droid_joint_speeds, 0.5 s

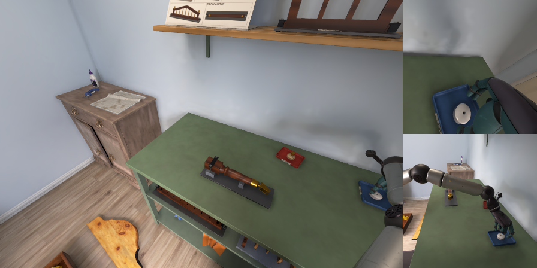R joints 25 71 16 34 -43 49 50, 769 -319 46, 0 0 -100, 60 -80 0, 60, tips 15 9 124, 24 84 125, 6 84 125, -10 40 66, -21 39 60. Torso joints 658. Base. Camera 18 194 705, 68 38 -63, 49 -87 0

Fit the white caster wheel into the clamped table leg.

[-0.01, 0.04, -0.03, 0.02, -0.01, -0.06, 0.04, 0.50, 0.000, 0.012, 0.000, 0.000, -0.010, 0.000, 0.000, -0.012, 0.000, 0.000, 0.000, 0.000, 0.000, 0.000, 0.000, 0.000, 0.000, 0.000, 0.000]
